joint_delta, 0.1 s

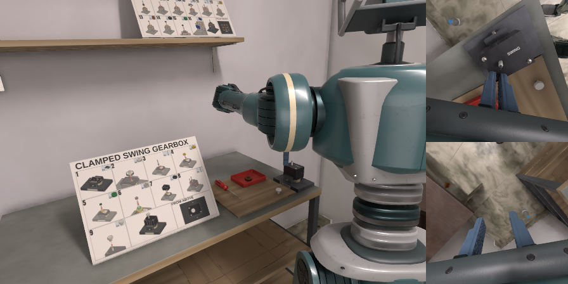R joints 114 54 -122 120 -83 73 -120, 390 -228 180, -1 0 -100, -2 100 0, 40. L joints 91 26 -109 89 -89 71 -37, 485 106 97, 0 0 -100, -99 17 0, 6. Torso joints 488. Base. Camera -550 346 530, 95 6 -30, 5 -100 -6

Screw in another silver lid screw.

R499500499500499499500500 L499501499504495495210501 T501 B500500500
